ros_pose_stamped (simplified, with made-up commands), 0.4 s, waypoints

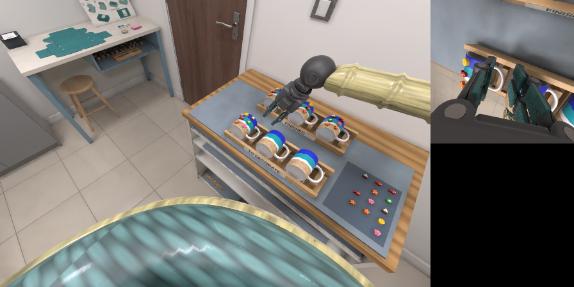R 670 106 953, 9 33 -94, -21 -92 -34, 32. Base. Camera 114 38 1441, 52 31 -80, 52 -86 0
pose: {position: {x: 0.6705, y: 0.1055, z: 0.9530}, orientation: {x: -0.979, y: 0.113, z: -0.025, w: 0.170}}
gripper: {position: 0.0322}
base: {forward: 0.0000, left: 0.0000, turn_left: 0.000}

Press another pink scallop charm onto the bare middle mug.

pose: {position: {x: 0.6461, y: -0.0435, z: 0.9522}, orientation: {x: -0.989, y: 0.115, z: -0.012, w: 0.092}}
gripper: {position: 0.0320}
base: {forward: -0.0001, left: 0.0000, turn_left: 0.000}
